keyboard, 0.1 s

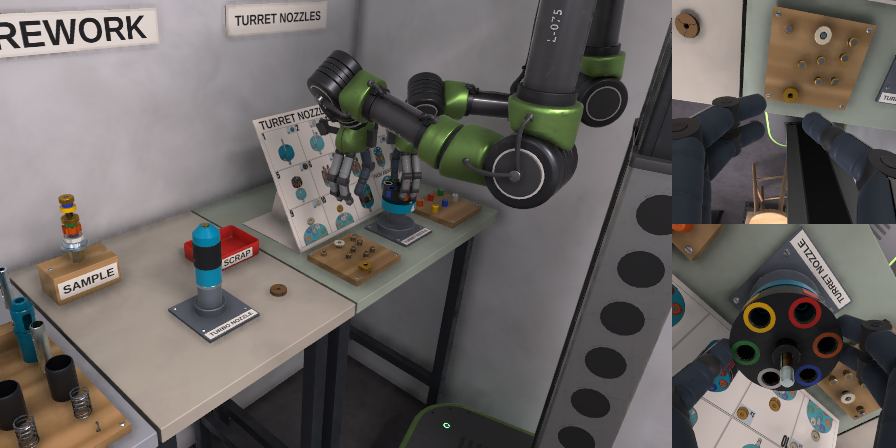R 180 484 1150, 0 100 -1, 23 -1 -97, 74, tips 0 -45 145, 12 46 147, -12 46 146. L 55 420 949, 0 100 0, 61 0 79, 28, tips 0 23 145, 12 -22 146, -12 -22 147. Base. Camera 602, 3 46 89, 100 -6 0

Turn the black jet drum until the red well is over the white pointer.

R> r1 e5 x15 L> x1
